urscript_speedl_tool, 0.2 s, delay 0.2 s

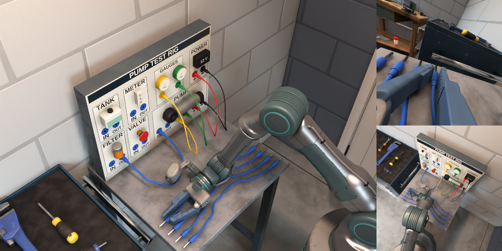R -73 1157 723, -74 31 -60, -66 -11 75, 13. Base. Camera 2057, 0 71 70, 100 0 0

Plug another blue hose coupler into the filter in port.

speedl(in_tool([0.121, 0.056, -0.031, -0.52, -0.12, 0.17]), a=5)
rq_move(255)
set_base([0.000, 0.000, 0.00])
